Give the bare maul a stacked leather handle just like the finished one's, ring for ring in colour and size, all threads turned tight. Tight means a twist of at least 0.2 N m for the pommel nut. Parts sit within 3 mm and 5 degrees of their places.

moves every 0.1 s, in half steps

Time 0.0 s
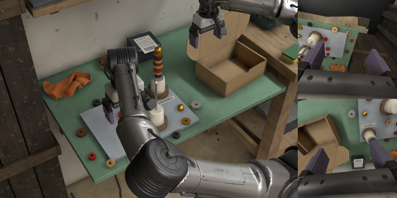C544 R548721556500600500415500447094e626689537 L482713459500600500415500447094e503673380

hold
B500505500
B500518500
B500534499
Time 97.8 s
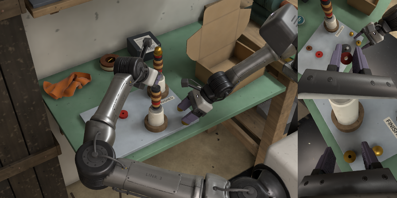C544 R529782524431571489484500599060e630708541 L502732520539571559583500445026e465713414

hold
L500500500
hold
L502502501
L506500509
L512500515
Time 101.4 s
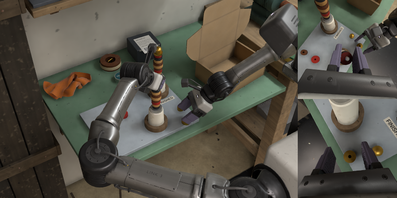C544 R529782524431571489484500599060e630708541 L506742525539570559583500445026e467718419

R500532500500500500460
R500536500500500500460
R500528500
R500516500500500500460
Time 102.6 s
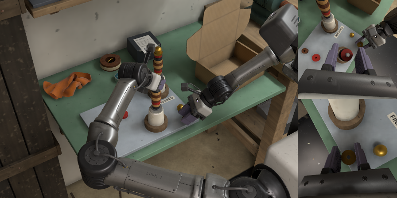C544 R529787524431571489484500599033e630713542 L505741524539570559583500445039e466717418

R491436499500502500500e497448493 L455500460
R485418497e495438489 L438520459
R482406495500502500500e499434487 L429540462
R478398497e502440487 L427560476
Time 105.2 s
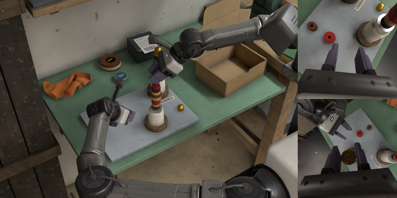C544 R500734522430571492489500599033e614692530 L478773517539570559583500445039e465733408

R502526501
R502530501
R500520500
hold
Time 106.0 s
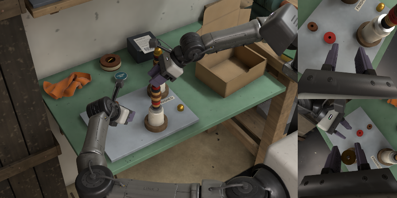C544 R500738522429570492489500599033e614693531 L478773517539570559583500445039e465733408

R501494498
R501492498
hold
R500508500
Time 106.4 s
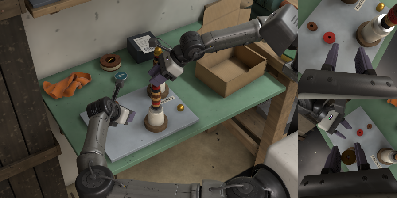C544 R500737522430571492489500599033e614693531 L478773517539570559583500445039e465733408

R500520500
R500516500
hold
hold
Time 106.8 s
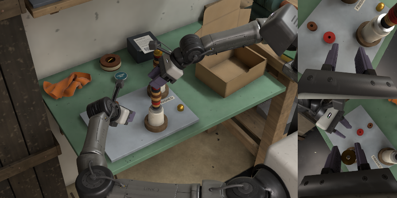C544 R500739522430571492489500599033e613694531 L478773517539570559583500445039e465733408

R500500500
R500500500500500500520
R500502500
hold
hold
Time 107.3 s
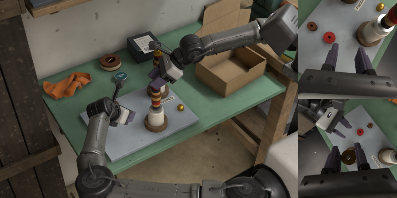C544 R500740522430571492489500599033e613694531 L478773517539570559583500445039e465733408

hold
hold
R502500501
R509494501499494497500
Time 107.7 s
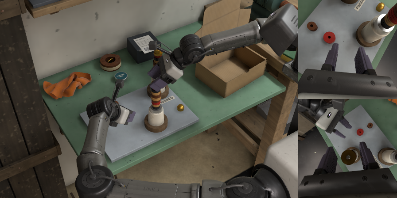C544 R500740522430571492489500599053e613694531 L478773517539570559583500445039e465733408

R519488503501488496500
R538490511502476489500
R553500518506462484500
R554518527507448478500
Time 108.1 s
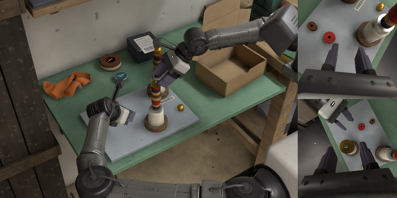C544 R508738524437576482472499596053e618698535 L478773517539570559583500445039e465733408

R549536528509438475500
R541548525514432476500
R535550523517430478500
R530552523521432480500e461520483
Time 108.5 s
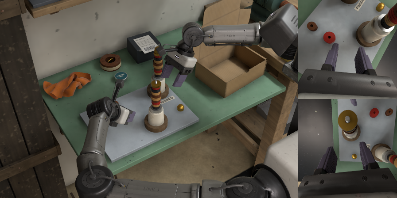C544 R516746529460586467436500577053e615707535 L478773517539570559583500445039e465733408

R526554522521432483500e458514479
R523554523524432485500
R522556524527434489500
R521558523529434493500
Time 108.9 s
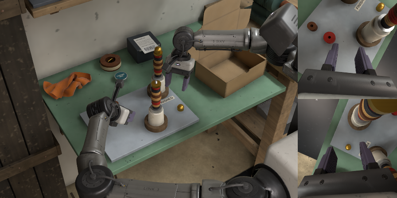C544 R522758535490595471405500531053e607710531 L478773517539570559583500445039e465733408

R519562525529432496500
R517566528530432498500
R516572527529434500500
R511572519524444504500
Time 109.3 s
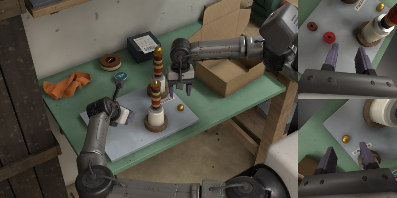C544 R526772540502600490402500482053e605715530 L478773517539570559583500445039e465733408

R508566513518456505500
R507550507511472502500
R504530501506486502500
R501514498503494502500
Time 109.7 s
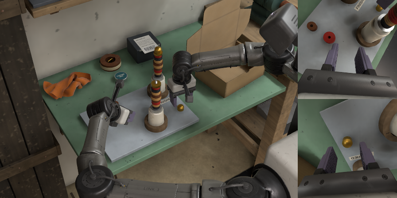C544 R528783542501600499408501461053e606719531 L478773517539570559583500445039e465733408

hold
hold
hold
R500520500498500499460
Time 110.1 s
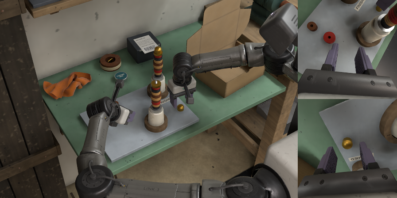C544 R528784542500600500409500459053e607719532 L478773517539570559583500445039e465733408

R502540501500500500460
R503544499500500500460
R501532498
R500518500500500500460
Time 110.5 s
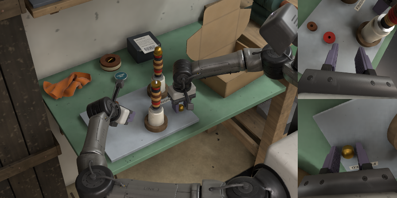C544 R528792542500600500409500459033e606724531 L478773517539570559583500445039e465733408

R499506502500500500462
hold
R500500500
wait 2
R500488500 L509502497500500500540
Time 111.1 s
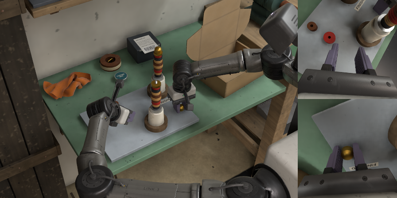C544 R528792542500600500409500459026e606725531 L478773517539570559583500445039e465733408

R498474499500496500500 L522504493504500498540
R497450498500492500500 L538506487509500494540
R494428494500486500500e502456501 L554508483516500491540
R492408490500480500500e501440498 L568510488522500486540
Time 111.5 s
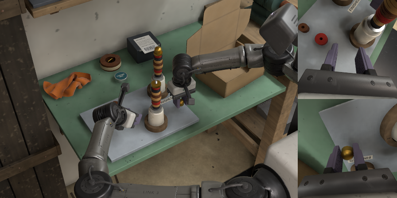C544 R527785541500600500410500455026e606719531 L484774515541567562583500445041e464735404

R489396488500472500500 L573514498527500482540
R485392483500466500500 L567520518529500481540
R483394479498464499500 L557528533529500481500
R479394477498462499500 L546528543524500482500
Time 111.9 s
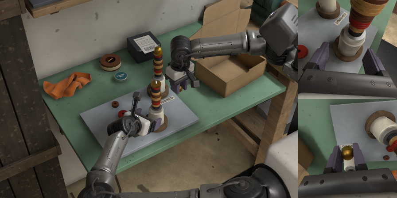C544 R524760538500600500424500435026e605707530 L499779517549545575583500445081e466745403

R473398475500462500500 L534524542518500488500
R463402468500462500500 L523514534512500493500
R455408463500464500500 L514508522507500497500
R446420459500468500500 L506502509
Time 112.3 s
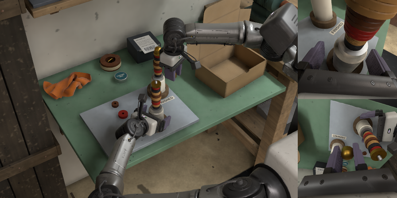C544 R519742532500600500443500418026e598698522 L505782524552535578583500445094e470755408

R438434459500474500500
R442460461500480500500
R452482468502488501500 L500500500
R472502481502494501500
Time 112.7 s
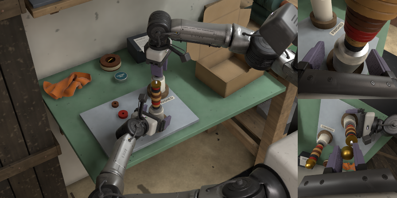C544 R505730523500600500459500409026e585696508 L505782525552534578583500445094e470755408

R486512493
R496512499500498500500
hold
hold
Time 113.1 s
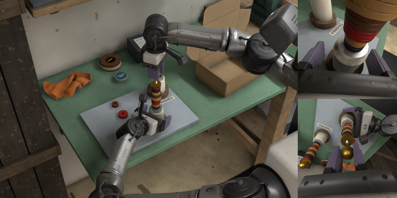C544 R504732522500600500460500408026e583697506 L505782525552534578583500445094e470755408

hold
hold
R502508501
R502516501
R502522501
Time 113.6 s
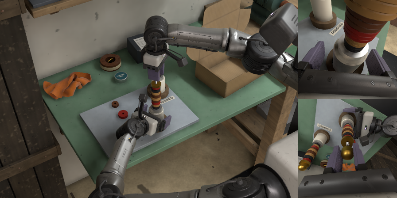C544 R504734522500600500460500408026e583698507 L505782525552534578583500445094e470755408

R500522500
R500518500
R500514500
R500512500
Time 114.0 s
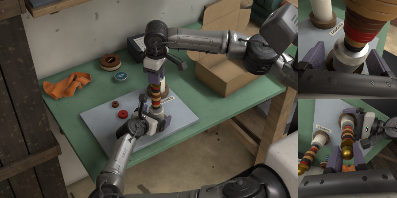C544 R504738522500600500460500408026e584699508 L505782525552535578583500445094e470755408

R500512500
R500508500
hold
hold
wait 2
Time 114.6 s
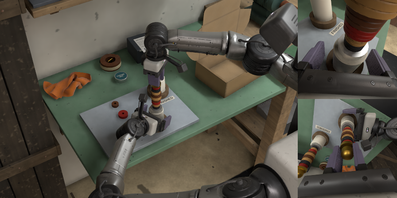C544 R504739522500600500460500408026e584700509 L505782525552535578583500445094e470755408

R500498500500514500500 L500500500500500500460
R500498500500530500500 L500500500500500500460
R500498500500550500500 L500500500500500500460
R500498500500568500500
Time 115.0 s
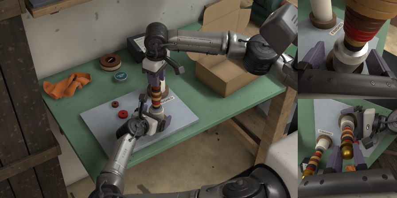C544 R504739522500600500442500418026e584700509 L505782525552535578583500445092e470755408

R500498500500588500500 L499500502500500500460
R500498500500602500500 L499500502500500500460
R500498500500608500500 L500500500500500500460
R500498500500610500500 L500500500500500500460
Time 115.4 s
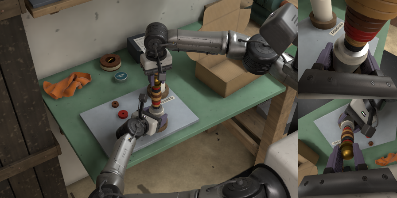C544 R504739522500600500403500475026e584700509 L506782525552534578583500445059e470755409

R500498500500610500500e501488496 L498500499500500500460
R500498500500610500500 L500500500500500500490
R500498500500610500500 L500500500500500500490
R500498500500610500500 L500500500500500500490
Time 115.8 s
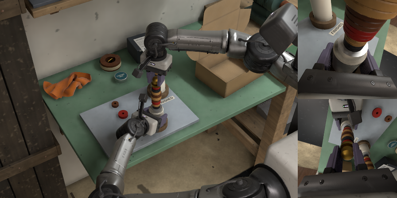C544 R504739522500600500415500552026e584698508 L505782525552535578583500445058e470755409

R500498500500610500500
R500498500500610500500
R500498500500610500500
R502498501500610500500
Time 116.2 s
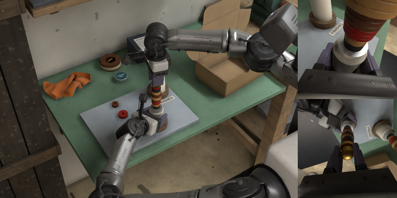C544 R504739522500600500469500595026e584697508 L506782525552535578583500445058e470755409

R502498501500610500500
R500498500501610498500
R500498500499610497500e496488485
R501498498500610500500
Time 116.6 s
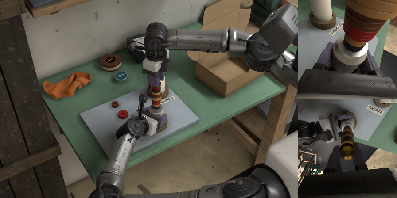C544 R504739522500600500547500588026e584695506 L505782525552534578583500445058e470755409

R501498498500610500500
R500498500500610500500
R500498500500610500500
R500498500500608500500
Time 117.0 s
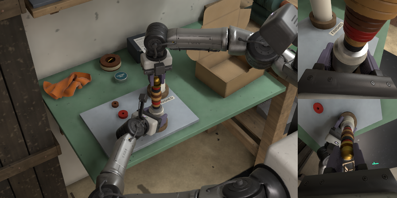C544 R504739522500600500599500517026e584693506 L506782525552535578583501445058e470755409

R500498500500608500500
R500496500500610500500
R500496500500612500500
R500496500500610500500
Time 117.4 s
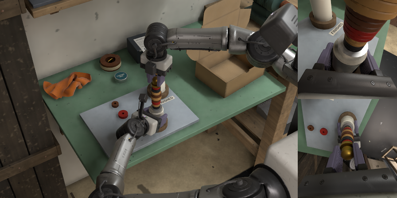C544 R504739522500600500587500450026e584692505 L506782525552535578583500445058e470755408

R500496500498610499500e499500497
R500496500498608499500
R500496500500592500500
R500496500500572500500
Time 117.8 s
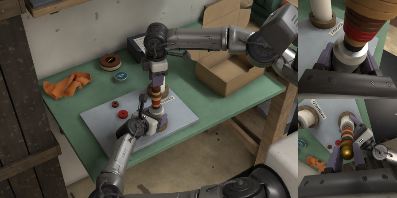C544 R504740522500600500526500403026e583691504 L506782525552535578583500445058e470755409

R500496500500542500500
hold
hold
hold
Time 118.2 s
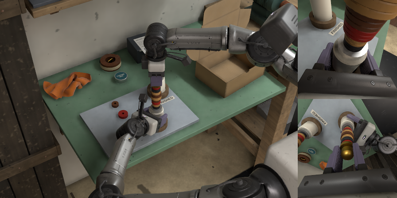C544 R504740522500600500501500400026e583691504 L506782525552535578583500445058e470755408

R500498500500496500511
R500498500500492500500
R499500502500484500500
R501500503500474500500
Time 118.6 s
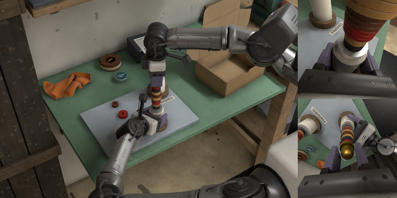C544 R504739523499600500509500400037e583691504 L506782525552535578583500445058e470755409

R502502501498456499500
R500502500501438498500
R498502499500416500500
R500502500500400500500
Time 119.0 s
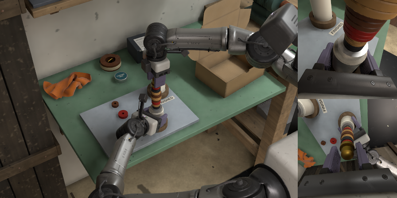C544 R504740522500600500549500413037e583692505 L506782525552535578583500445058e470755409

R502500501500392500500
R500500500500390500500
R498500499500390500500
R500500500500390500500
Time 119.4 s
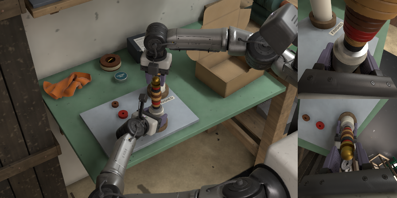C544 R504740523500600500599500483037e584694506 L506782525552535578583500445058e470755409

R500500500500390500500
R500500500500390500500
R500500500500390500500
R500500500500388500500
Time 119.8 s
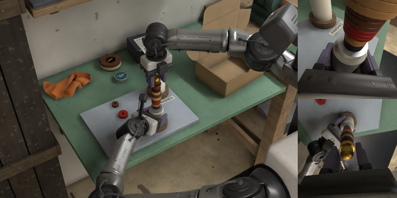C544 R504740523500600500586500551037e584696507 L506782525552535578583500445058e470755409

R500500500500390500500
R500500500500390500500
R500500500500390500500
R500500500500390500500
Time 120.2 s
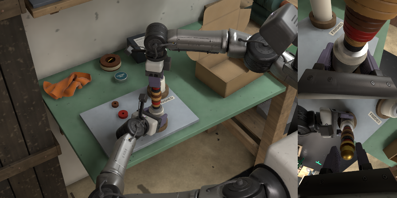C544 R504740522500600500522500598037e584697508 L506782525552535578583500445058e470755409

R499500502500390500500
R500500500500390500500
R500500500500390500500
R500500500500390500500
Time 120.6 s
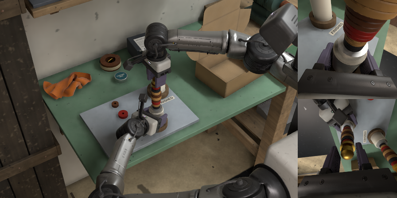C544 R504740523500600500437500577037e584699509 L506782525552535578583500445058e470755409

R500500500500390500500
R500500500500390500500e500498500
R500500500500390500500
R498500499500390500500
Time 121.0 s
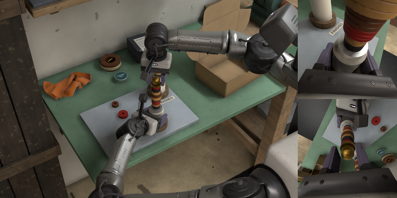C544 R504740522500600500400500508037e584699509 L506782525552535578583500445058e470755409

R500500500498390499500
R500500500500390500500
R500500500500390500500
R500500500500392500500
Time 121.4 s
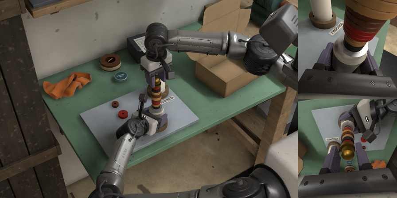C544 R504740523500600500425500434037e584701509 L506782525552535578583500445058e470755409

R500500500500408500500
R500500500500428500500
R499500502500460500500
R500500500500486500500
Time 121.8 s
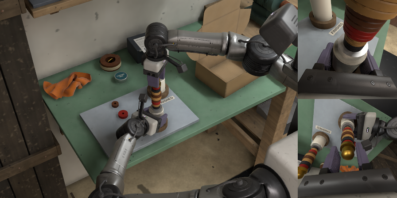C544 R504740523500600500460500408037e584701509 L506782525552535578583500445058e470755409

hold
R500500500
R499498502500502500463
R498500499500504500500
